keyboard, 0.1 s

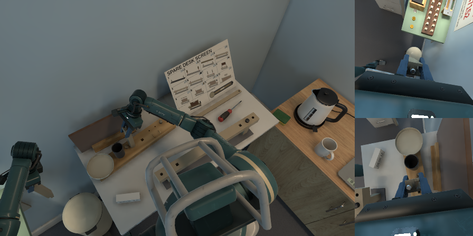R -242 1029 533, -38 87 -32, -64 0 76, 27. L -547 915 254, -33 91 -26, -62 0 79, 27. Base. Camera 1220, 0 86 51, 100 0 0

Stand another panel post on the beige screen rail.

R> r13 x25 L> d18 r3 w7 e6 x25
